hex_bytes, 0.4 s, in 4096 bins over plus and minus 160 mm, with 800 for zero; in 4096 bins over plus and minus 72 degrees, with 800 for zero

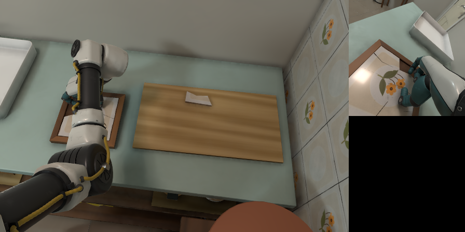R -243 761 496, -1 100 -4, -100 0 8, 24, tips 16 20 107, 16 73 108, 6 45 63, -10 42 56, -22 42 51. Base. Camera 779, 4 85 52, 100 -4 0

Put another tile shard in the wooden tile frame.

800800800800800800C337FE7838247F388182F8008008008067FB7F9800800800800800800
